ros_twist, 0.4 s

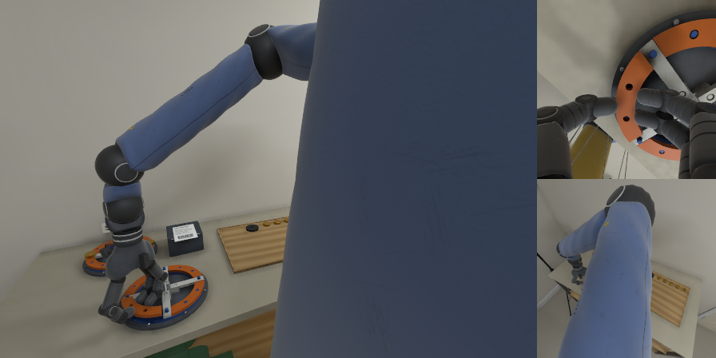R 644 244 33, -7 4 -100, 61 -79 -7, 21, tips 0 -22 159, 15 22 160, -15 21 160. Base. Camera 64 229 491, 82 -51 -26, -53 -85 -1

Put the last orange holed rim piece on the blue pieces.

twist: {linear: {x: 0.000, y: 0.001, z: -0.021}, angular: {x: 0.00, y: 0.00, z: 0.00}}
gripper: {position: 0.007}
thumb: {thumb_x: 0.000, thumb_y: 0.000, thumb_z: 0.000}
index: {index_x: 0.000, index_y: 0.000, index_z: 0.000}
middle: {middle_x: 0.000, middle_y: 0.000, middle_z: 0.000}
cmd_vel: {linear: {x: 0.000, y: 0.000}, angular: {z: 0.000}}
